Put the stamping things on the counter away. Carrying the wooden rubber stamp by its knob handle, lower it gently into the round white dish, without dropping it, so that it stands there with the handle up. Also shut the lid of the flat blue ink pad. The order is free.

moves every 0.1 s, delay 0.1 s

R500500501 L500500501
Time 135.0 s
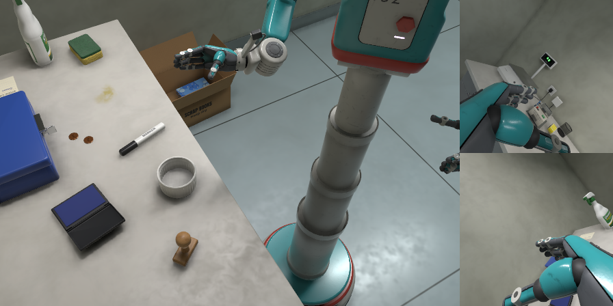C552 R482634403444484418418494557063t510492581i514569582m503570583r492570580l481569568e529624466 L579627355401490496497489599063t510508581i514431582m503430583r492430580l481431568e648618411

R500499499500499500500
R500497491499493501500
R501494478497484504500e489502496
R503491465496475506500e483503493
R507489455498467506500e476503490
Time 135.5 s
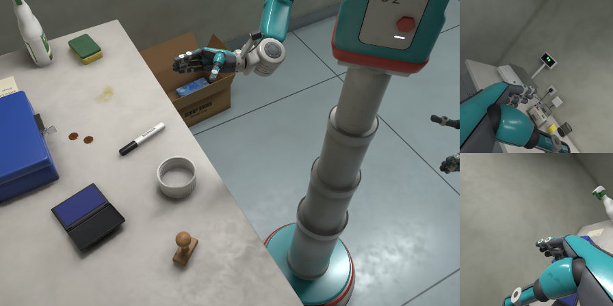C552 R483632396459480411410492544063t510492581i514569582m503570583r492570580l481569568e525625464 L579627355401489496497489599063t510508581i514431582m503430583r492430580l481431568e648618411

R511490449502460506500e469500488
R515494447508456506500e464498485
R515501451516457505500e461494483
R510509458524462505500e460490481
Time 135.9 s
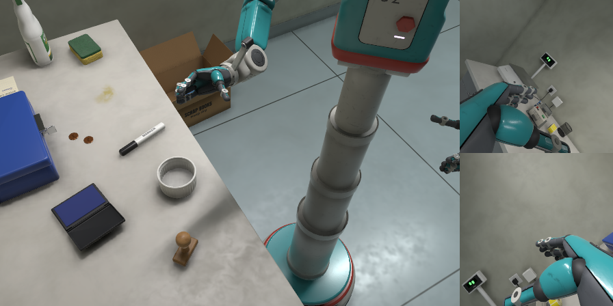C552 R490629374516485403402484486063t510492581i514569582m503570583r492570580l481569568e511624458 L579627355401490496497489599063t510508581i514431582m503430583r492430580l481431568e648618411

R499514467530471505500e461486480 L500499501
R486516476534482506500e464483480
R474513485535493508500e469481481
R465508493532502509500e474480484
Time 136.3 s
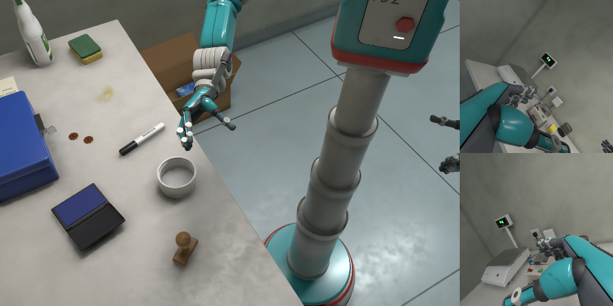C552 R488636361550528418416493446063t510492581i514569582m503570583r492570580l481569568e495617449 L579627355401490496497489599063t510508581i514431582m503430583r492430580l481431568e648618411

R462502499526509509500e479481487
R465497502519511508500e484484489
R472494503513510506500e489488492
R484495503507507503500e494493495
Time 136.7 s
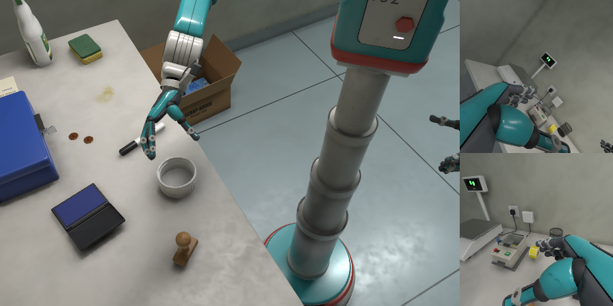C552 R474638360537558428411500454063t510492581i514569582m503570583r492570580l481569568e489611445 L578627355401490496497489599063t510508581i514431582m503430583r492430580l481431568e648618411

R495497502503503502500e498498498
R500499501
hold
hold
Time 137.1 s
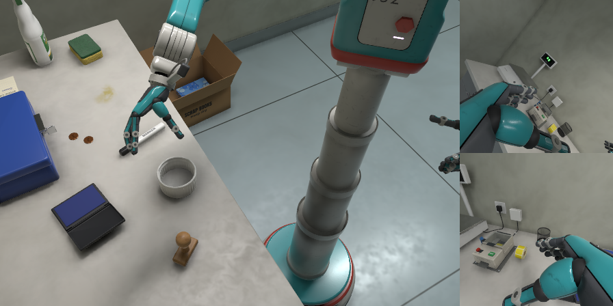C552 R469637361531564430409500460063t510492581i514569582m503570583r492570580l481569568e488609444 L578627355401490496497489599063t510508581i514431582m503430583r492430580l481431568e648618411

hold
hold
R502499502
R503499502
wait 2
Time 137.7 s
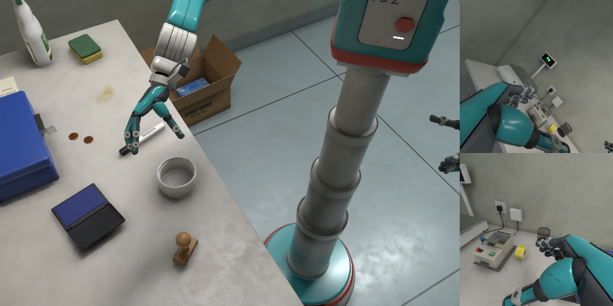C552 R469637361531564430409500459063t510492581i514569582m503570583r492570580l481569568e488610445 L578627355401490496497489599063t510508581i514431582m503430583r492430580l481431568e648618411

hold
R501500501 L501501501
R501504501e502509500 L501505501e500505498
R501510501e504518499 L501510501e501510498
R501515501e505525499 L501515501e501516497
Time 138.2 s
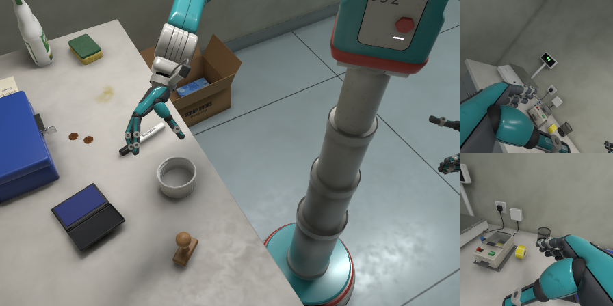C552 R469638361531565430409500459063t510492581i514569582m503570583r492570580l481569568e489613444 L578629355401490496497489599063t510508581i514431582m503430583r492430580l481431568e648620411

R501519501e505528499 L501520501e501519497
R502524501e505530498 L501525501e500521497
R501525501e505529498 L501526501e500521497
R501523501e504527498 L501523501e500521498
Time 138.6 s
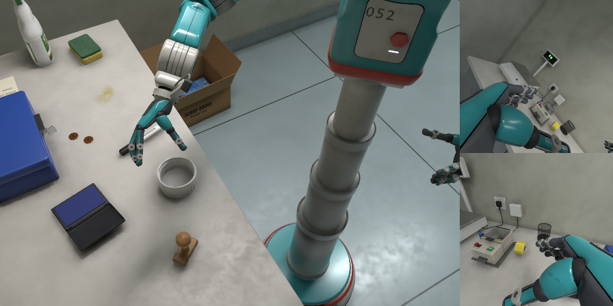C552 R469648361531564430409500459063t510492581i514569582m503570583r492570580l481569568e491626444 L578638355401490496497489599063t510508581i514431582m503430583r492430580l481431568e648629410

R501521501e503525499 L501520501e500520499
R501520501e502524499 L501520501e500520498
R501521501e502524499 L501521501e501520498
R501519501e502524499 L501520501e501520499
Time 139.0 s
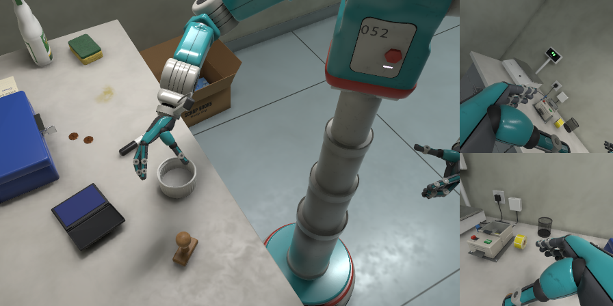C552 R469657361531564430409500459063t510492581i514569582m503570583r492570580l481569568e492636444 L578648355401490496497489599063t510508581i514431582m503430583r492430580l481431568e649637409

R501519501e502524499 L501520501e500520499
R501519501e502524499 L501520501e500520499
R501520501e502524499 L501520501e501520499
R501520501e502524499 L501521501e501520498
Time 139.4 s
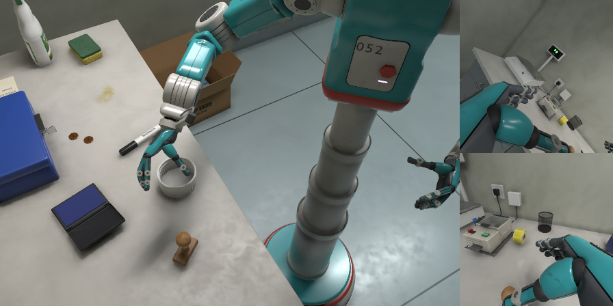C552 R469666361531564430409500459063t510492581i514569582m503570583r492570580l481569568e493646443 L578657355401490496497489599063t510508581i514431582m503430583r492430580l481431568e649646409

R501520501e502524498 L501521501e500520498
R501520501e502524498 L501520501e500520499
R501520501e502524498 L501520501e500520499
R501520501e502524498 L501520501e501520498
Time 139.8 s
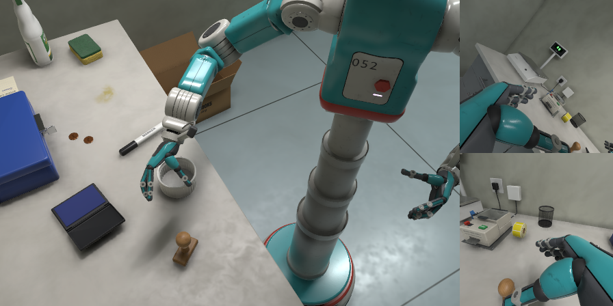C552 R469674361531564430409500459063t510492581i514569582m503570583r492570580l481569568e494654443 L578665355401490496497489599063t510508581i514431582m503430583r492430580l481431568e649652409

R501520501e503525498 L501521501e501520498
R500520501e503525498 L501520501e501520498
R500518501e503525498 L501518500e501520499
R501513501e502523498 L501513501e501519500
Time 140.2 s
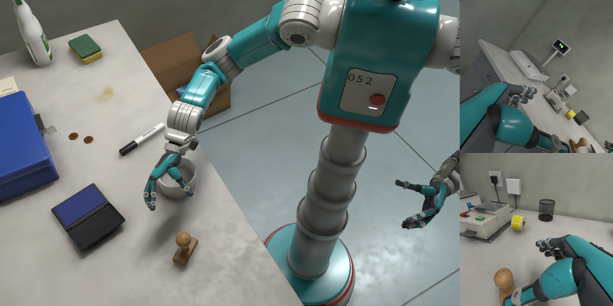C552 R469684361531564430409500459063t510492581i514569582m503570583r492570580l481569568e495667442 L578674355401490496497489599063t510508581i514431582m503430583r492430580l481431568e649663408

R501507501e502516498 L501507501e501511500
Re502507498
hold
hold
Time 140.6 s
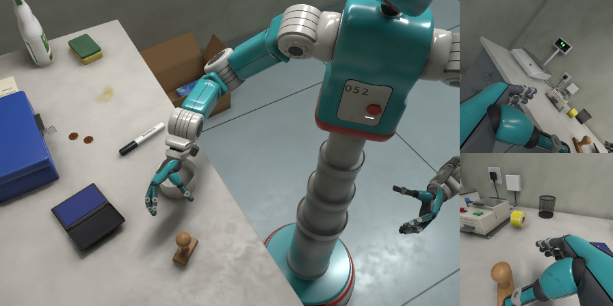C552 R469686361531564430409500459063t510492581i514569582m503570583r492570580l481569568e496671442 L579677355401490496497489599063t510508581i514431582m503430583r492430580l481431568e650666408

hold
R502502499t500501500r500499500l500499500
R503504496t500504501i500496501m500496500r500496500l500497501
R505508491t500506501m500497500l500498501
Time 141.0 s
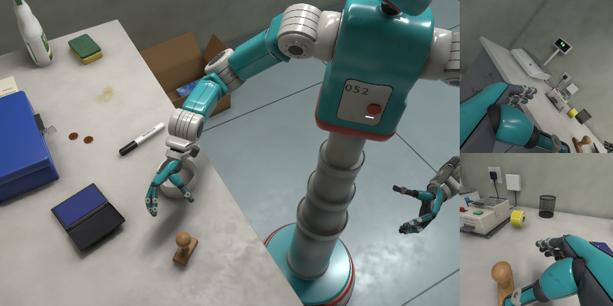C552 R470687360531564430409500459063t510493582i514569582m503570583r492569580l482568568e496671442 L579677355401490496497489599063t510508581i514431582m503430583r492430580l481431568e650665408

R507512488m500496500r500496500l500498501
R507514486m500499500r500496500l500497502
R508515485t500507501i500496501m500498500r500495500l500496502
R508514485t500504500i500496500m500495500r500496500l500496502
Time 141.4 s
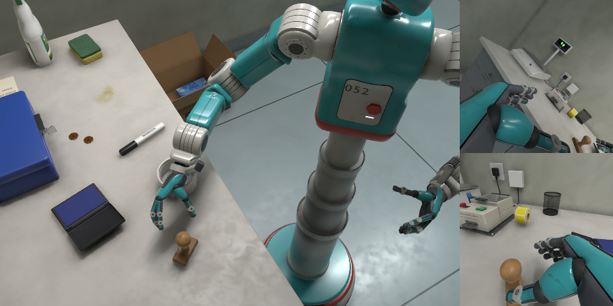C552 R472692355531564430409500459057t510499582i514565583m503566583r492564580l481565570e498674437 L579677355401490496497489599063t510508581i514431582m503430583r492430580l481431568e650665408

R507513486r500496500l500498501
R505510490i500499499m500495500l500498501
R504506494t500500499i500498499m500497500
R502502498t500502500i500500499m500499500
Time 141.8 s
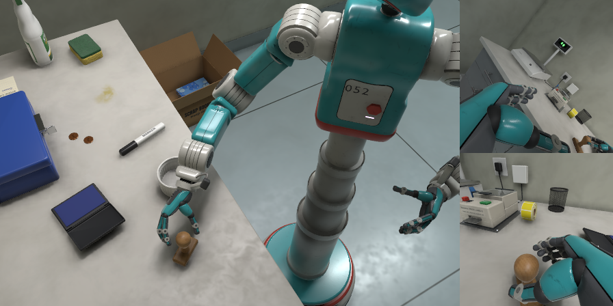C552 R475698349531565430409500459047t510503582i514561583m503560583r492559580l481561571e501678431 L579677354401490496497489599063t510508581i514431582m503430583r492430580l481431568e650665408

Rt500509500i500496501m500497500
R501500501t499500500i500499500m500499500
Rt500504500i500493500m500494500r500494500l500496501
Rt500510500i500490500m500488500r500488500l500488501
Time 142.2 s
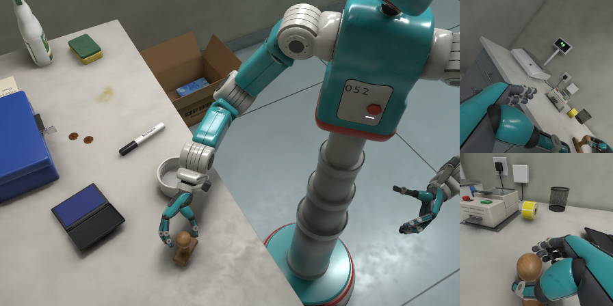C552 R475698349531564430409500459041t510506582i514557583m503557583r492558580l481559572e501678430 L579677355401490496497489599063t510508581i514431582m503430583r492430580l481431568e650665408

Rt500510500i500488500m500488500r500488500l500488500
Rt500505500i500494500m500494500r500494500l500494499
Rt500505498m500499499r500496500l500497499
Rt501512497i500497499m500499499
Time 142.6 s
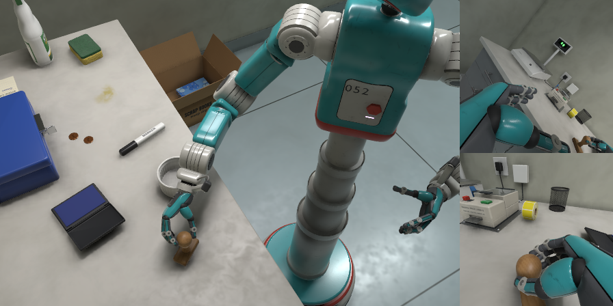C552 R475698349531564430409500459027t510512583i514548583m503549583r492547580l481548572e501678430 L579677355401490496497489599063t510508581i514431582m503430583r492430580l481431568e650665408

Rt501515496i500495498m500497498
Rt501510498i500495499m500496499
Rt500508499i500493499m500493499r500498500l500497500
hold
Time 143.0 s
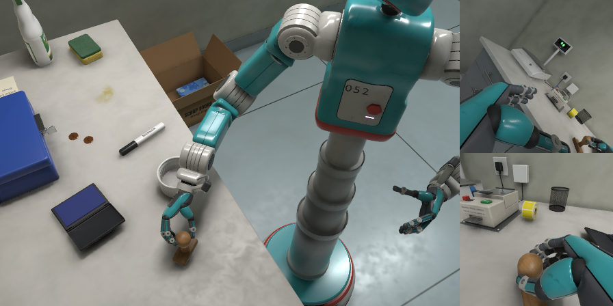C552 R475698349531564430409500459025t510515582i514549583m502550583r492545580l481547572e501678430 L579677355401490496497489599063t510508581i514431582m503430583r492430580l481431568e650665408

Rm500494499r500498500
Rt501511498i499496499m501496499
hold
hold
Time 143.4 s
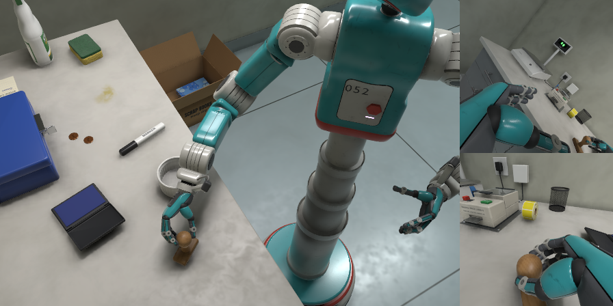C552 R475698349531564430409500459025t510513582i514548583m503549583r492543580l481544572e501678430 L579677355401490496497489599063t510508581i514431582m503430583r492430580l481431568e650665408

R499500501
hold
hold
hold
R500496501
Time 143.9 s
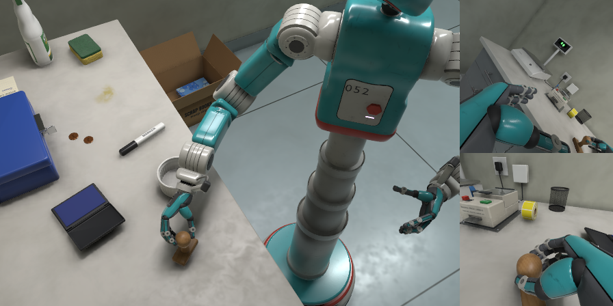C552 R475698349531564430409500459025t511513582i514549583m503549583r492543580l481544572e501678430 L579677355401490496497489599063t510508581i514431582m503430583r492430580l481431568e650665408

R500491502t499510498
R500482505500502499500
R500475509500504499500
R499470516500507500500
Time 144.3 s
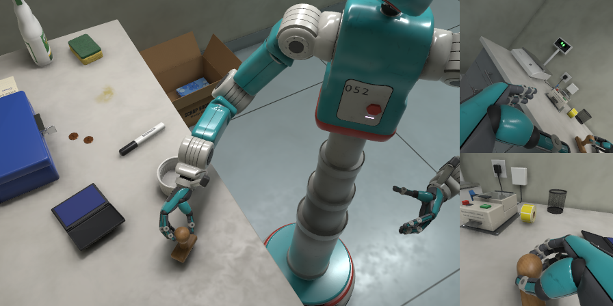C552 R474691350529564429407501462025t510513582i514548583m503549583r492543581l481544572e501677432 L579677355401490496497489599063t510508581i514431582m503430583r492430580l481431568e650665408

R498471523500509500500
R497479530500513500500t501512497i500494499m500495498
R496488536500516501500t501514496i500493499m500494498
R495495540500518500500
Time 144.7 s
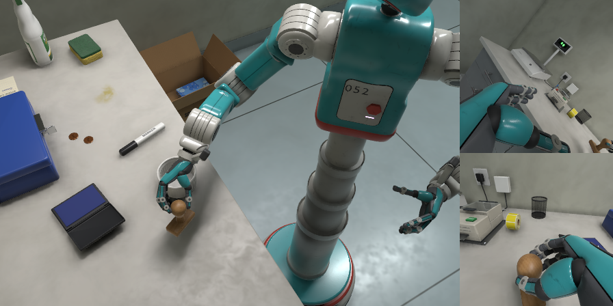C552 R472683362516565425402500479025t510514582i514548583m503549583r492543581l481544572e504678439 L579677355401490496497489599063t510508581i514431582m503430583r492430580l481431568e650665408

R495499543500519500500r500497499
R495501544500519500500
R496501543500519500500
R496501541500518500500e525502518
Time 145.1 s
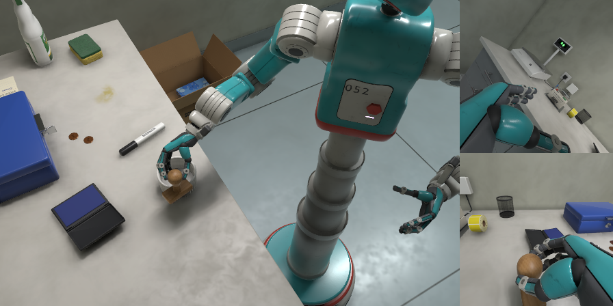C552 R470683380495564424400501507025t510514582i514548583m503549583r492542580l481544572e515680448 L579677355401490496497489599063t510508581i514431582m503430583r492430580l481431568e650665408

R496501537500517500500e522500515
R497501528500513500500 L500500501
R498500518500508500500
R499500509
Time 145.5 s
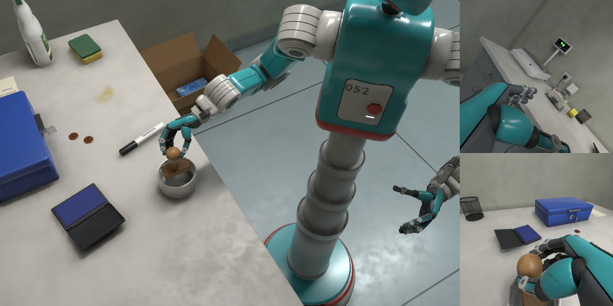C552 R468683392481564426403501525025t510514582i514548583m503549583r492542580l481544572e522680453 L579677355401490496497489599063t510508581i514431582m503430583r492430580l481431568e650666408

R500500503500501500500
hold
hold
R500503500
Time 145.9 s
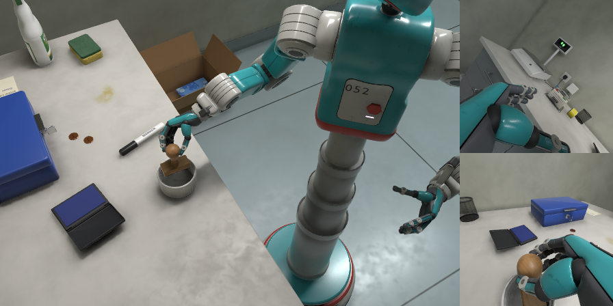C552 R468683393480564426404501527025t510514582i514548583m503549583r492542580l481544572e523680453 L579677355401490496497489599063t510508581i514431582m503430583r492430580l481431568e650666408

R500508500
R501514501e503499504
R501519501e502497507
R500520501e503498505
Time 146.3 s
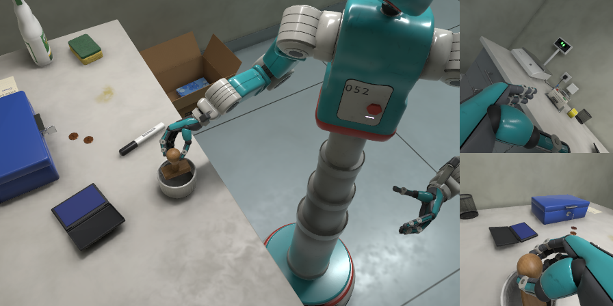C552 R468688392480564426404501527025t510514582i514548583m503549583r491542580l481544572e524680454 L579677355401490496497489599063t510508581i514431582m503430583r492430580l481431568e650666408

R500518501e503498503
R501515501e501498503
R501511501e500498503
R500507501e500499501
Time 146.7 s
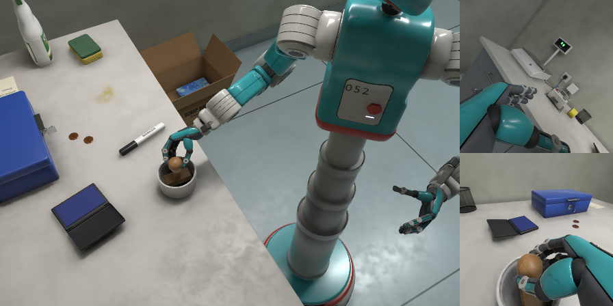C552 R468695392480565426404500527025t510514582i514548583m503549583r491542580l481544572e525679456 L579677355401490496497489599063t510508581i514431582m503430583r492430580l481431568e650666408

R500503501
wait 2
R500501501t499507498i500496499m500497499r501500500
Rt499500500i500499500m500499500r500501500
Rt500498500i500502500m500502500r500502500l500502500
R500500501t500496500i500504500m500505500r499504500l500505500
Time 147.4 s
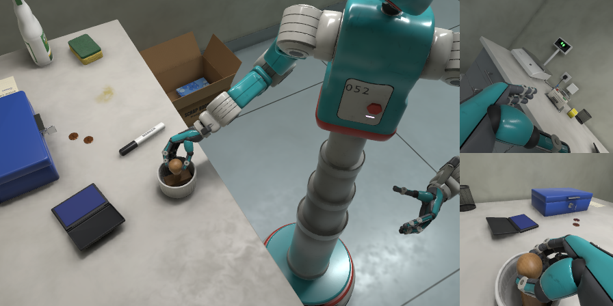C552 R468696392480564426404500527027t511512582i514549583m503550583r492543580l481544572e525679456 L579677355401490496497489599063t510508581i514431582m503430583r492430580l481431568e650666408

Rt500493500i500507500m500507500r500510500l499512500
Rt499494500m500505500r500511500l500511500
Rt499497500i499503500m500502500r500509500l501507500
hold
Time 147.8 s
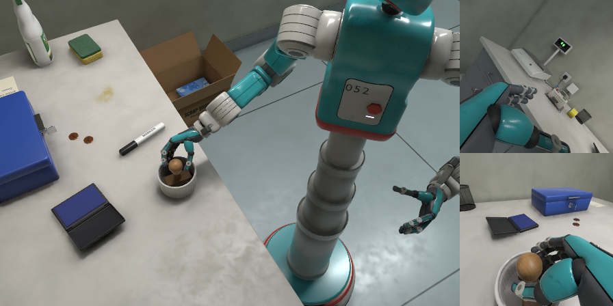C552 R468696392480564426404501527040t510506582i514556583m503556583r492554580l481557572e525679456 L579677355401490496497489599063t510508581i514431582m503430583r492430580l481431568e650666408

Rr500502500
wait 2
R501497503t500498500i500501500m500502500r500502500l500501500
R501494505t500496500i500504500m500504500r500504500l500504500
R502488508
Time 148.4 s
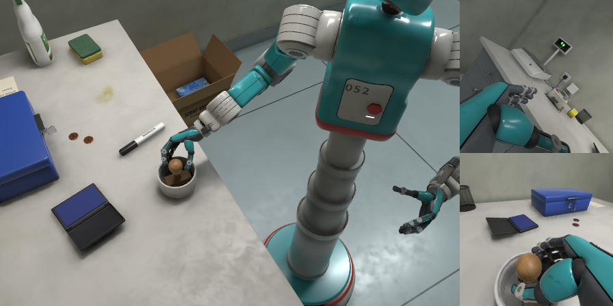C552 R468696393480564426404500527041t510505582i514556583m503557583r491557580l482558572e525679456 L579677355401490496497489599063t510508581i514431582m503430583r492430580l481431568e650666408

R503482510
R502478510501501501500
R499477506503503502500t500501500i500499500m500499500
R493481496506506503500r500499500
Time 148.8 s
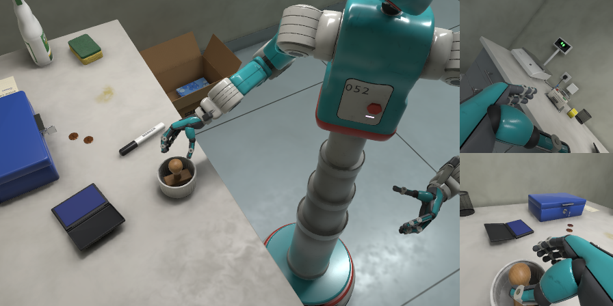C552 R468687396478566428404499529047t510502582i514559583m503559583r491560580l482561571e524677459 L579677355401490496497489599063t510508581i514431582m503430583r492430580l481431568e650666408

R488486485508509505500t500502500i501500500l500499501e475510475
R484489478510511506500t500501500i500499500m500499500
R482490475511512506500t500502500i500499500r500498500l500498501
R482490474512512506500t500508500i500497500m500498500
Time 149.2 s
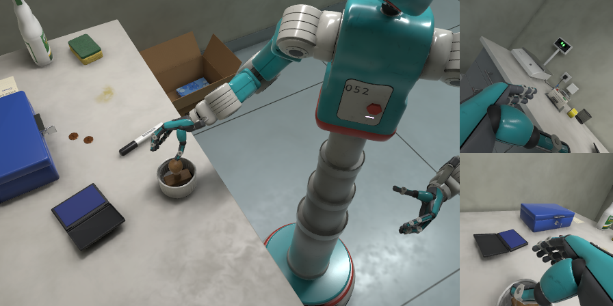C552 R462682388462573442410487542044t510504582i514558583m503558583r491558580l482559572e512681445 L579677355401490496497489599063t510508581i514431582m503430583r492430580l481431568e650666408

R483490474512512507500t500502500m500498500r500498500l500499500
R483490474511512507500t500505500i500497500m500498500
R482491474511511507500t500499500i500499500m500499500r500498500l500499500
R482491474511511507500i500499500m500499500
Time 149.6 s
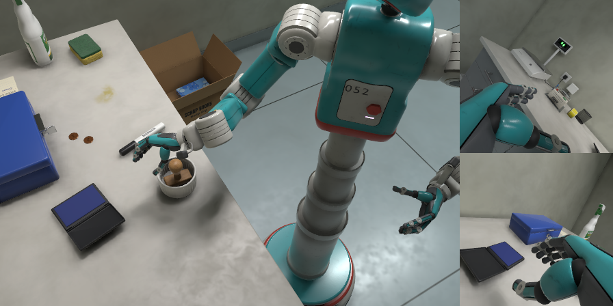C552 R454678377446576463421470553037t510509582i514555583m503556583r492556580l482557572e504680426 L579677355401490496497489599063t510508581i514431582m503430583r492430580l481431568e650666408

R482490474511512506500t501500500r500498500l500498500
R482490474511512506500t500499500i500499500m500498500l500499500
R482491474511512507500t500501500m500499500r500498500l500498500
R483491475511511507500t500506500i500497500m500498500r500499500
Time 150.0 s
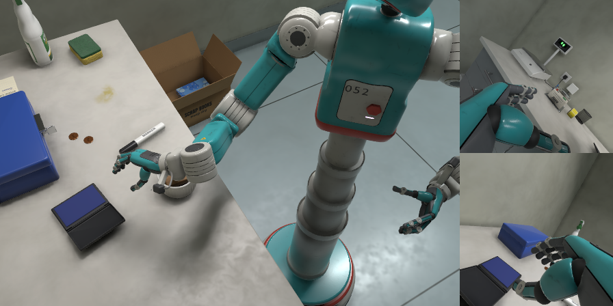C552 R445675366435575487435453560036t510508582i514555583m503555583r492554580l482556572e500672407 L579677354401490496497489599063t510508581i514431582m503430583r492430580l481431568e650666408

R485492477510510506500t500501500i500499500m499500500r500499500
R488494483508508504500t500506500i500497500m500498500
R492496489505505502500t500498500i500499500m500499500
R497498496502503501500i500500499
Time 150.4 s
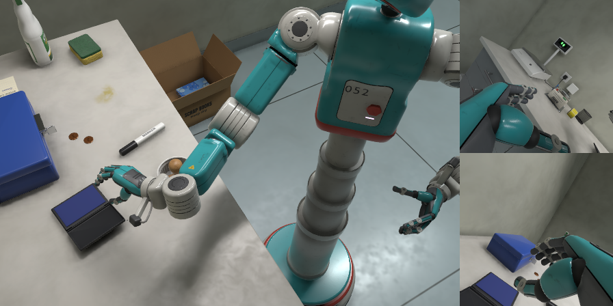C552 R440672358429571504445442560030t510512582i514552583m503553583r492553580l482555572e500661393 L579677354401490496497489599063t510508581i514431582m503430583r492430580l481431568e650666408

Ri500501500
R501499503500500500500
hold
hold
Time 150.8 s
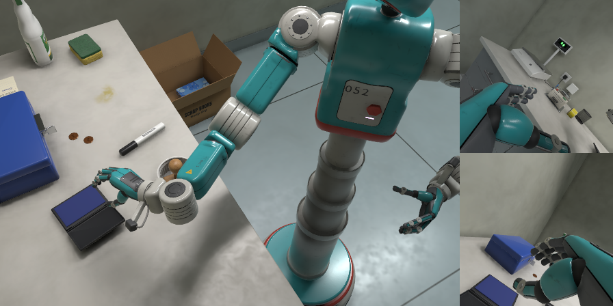C552 R440672358429570505446441561034t510509582i514553583m503553583r492553580l482555572e501660392 L579677355401490496497489599063t510508581i514431582m503430583r492430580l481431568e650666408

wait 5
R501501502 L501501501
R501507502e500507499 L501507501e501506497
R501514502e500516499 L500514501e501514496
R501521502e501522498 L500521501e500520496
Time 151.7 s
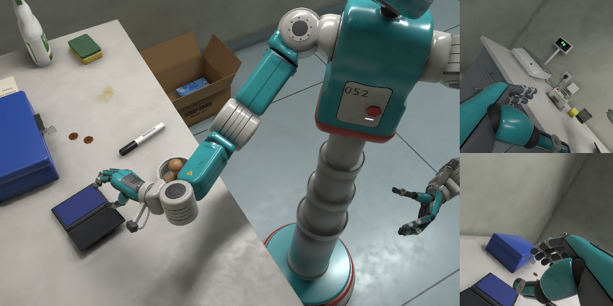C552 R440675358429570505446441561034t510509582i514553583m503553583r492553580l482555572e501664392 L579681355401490496497489599063t510508581i514431582m503430583r492430580l481431568e650668408

R501526502e503523497 L500526501e500521495
R501525501e503522497 L501526501e500521495
R501522501e501522498 L501522501e500520497
R501519502e500522498 L500519501e500520498
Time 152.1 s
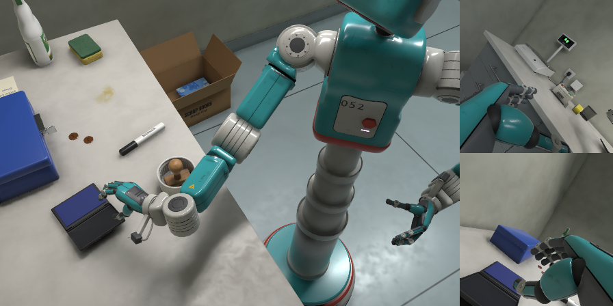C552 R440686358429570505446441560034t510509582i514553583m503553583r492553580l482555572e501674392 L579692354401490496497489599063t510508581i514431582m503430583r492430580l481431568e650677406

R500519502e501522498 L500519502e500520498
R501519502e501522498 L500520502e500520498
R501518502e501522498 L501519501e500519498
R501519502e501522498 L501519501e500519497
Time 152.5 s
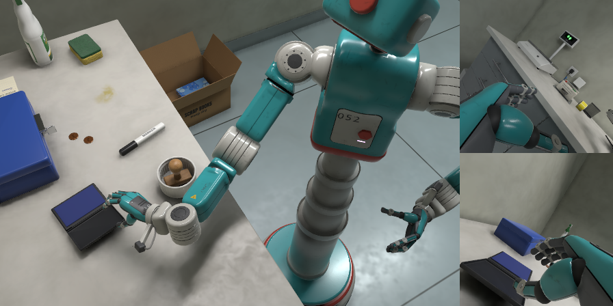C552 R440694358429570505446442561034t510509582i514553583m503553583r492553580l482555572e502684392 L579700355401490496497489599063t510508581i514431582m503430583r492430580l481431568e650685406

R501517502e501522498 L500516501e501519498
R501510502e500519498 L500510501e501516499
Re501509498
hold
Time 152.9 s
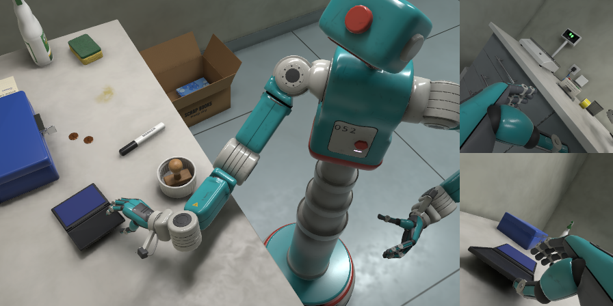C552 R440699358429570505446441561034t510509582i514553583m503553583r492553580l482555572e502692392 L579705354401490496497489599063t510508581i514431582m503430583r492430580l481431568e651691406

hold
hold
R500500501
hold
Re496497501
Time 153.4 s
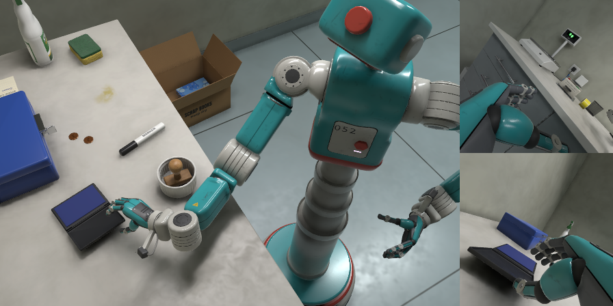C552 R440699358429570505446441561034t510509582i514553583m503553583r492553580l482555572e502691391 L579705355401490496497489599063t510508581i514431582m503430583r492430580l481431568e651691406

Re490495505
Re487492506
Re488491505
Re489490504
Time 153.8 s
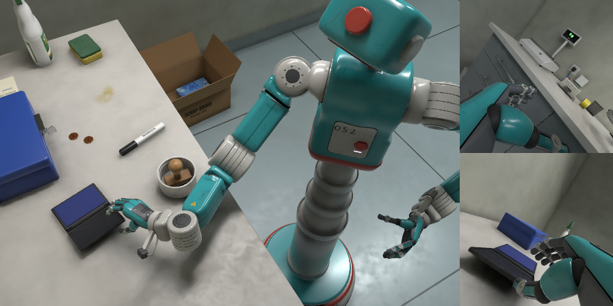C552 R440699358429570505446441561034t510509582i514553583m503553583r492553580l482555572e497689394 L579705355401490496497489599063t510508581i514431582m503430583r492430580l481431568e651691406

Re489489503
Re490488502
Re492488501
Re493487500
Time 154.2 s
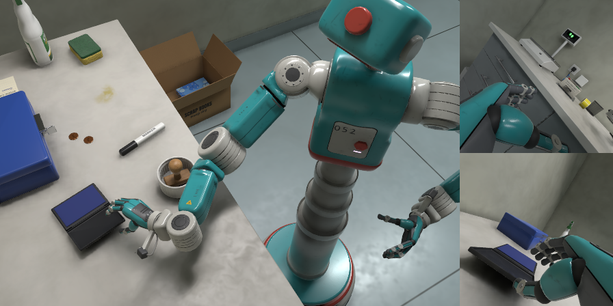C552 R440699358429570505446441561034t510509582i514553583m503553583r492553580l482555572e492684396 L579705355401490496497489599063t510508581i514431582m503430583r492430580l481431568e651691406

Re494487499
hold
hold
hold
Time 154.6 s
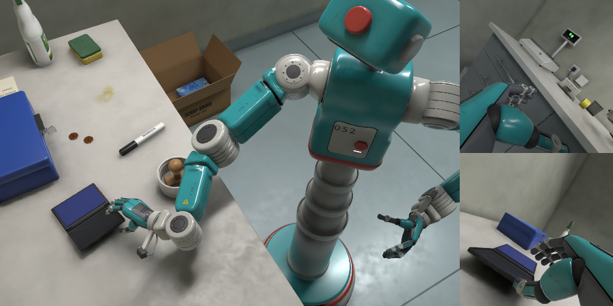C552 R439699359429570505446441561034t510509582i514553583m503553583r492553580l482555572e491681396 L579705355401490496497489599063t510508581i514431582m503430583r492430580l481431568e651691406

R500504503
R499510504
R497514506
R495515507
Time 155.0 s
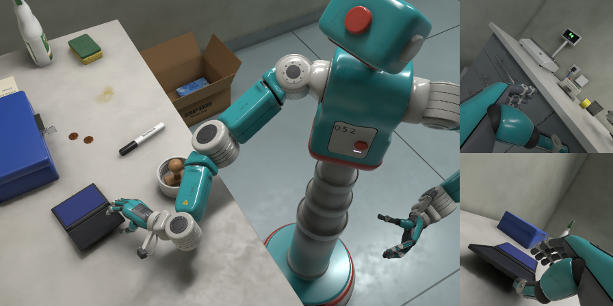C552 R439702359429570505446442561034t510509582i514553583m503553583r492553580l482555572e491683396 L579705355401490496497489599063t510508581i514431582m503430583r492430580l481431568e651691406

R494512509
R494509510
R494506509
R496504508
